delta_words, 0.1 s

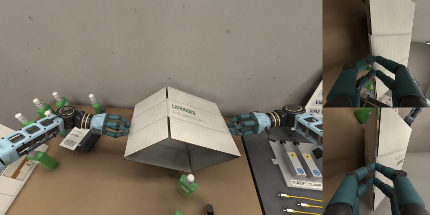R 287 503 331, -95 31 -3, -31 -95 9, 0, tips 19 -6 131, 19 2 129, -19 -2 127, -19 -11 132. L -143 504 328, 95 31 -1, 31 -94 9, 0, tips 18 4 130, 19 -7 130, -19 -7 131, -19 5 130. Base. Head 0 49. Camera 649, 0 75 66, 100 0 0

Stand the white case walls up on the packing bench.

R left 6 up 55 tipnear 18 cw 3 tipleft 13t500511495i500490495m500494497r500516493 L right 6 up 57 tipnear 17 ccw 3 tipright 13t500500500i500502499m500505498r500500499 B500500500 E500500
